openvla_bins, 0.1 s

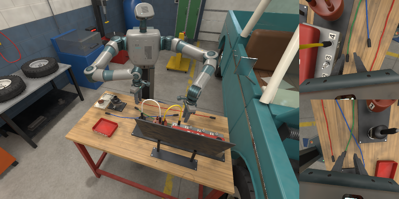R -89 14 1147, -1 74 67, -52 57 -64, 36. L 265 144 1076, -7 75 66, -8 -67 74, 36. Base. Camera 915, 0 -74 -67

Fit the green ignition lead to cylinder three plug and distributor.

125 133 141 135 128 140 71 134 133 130 127 141 127 71 128 128 128
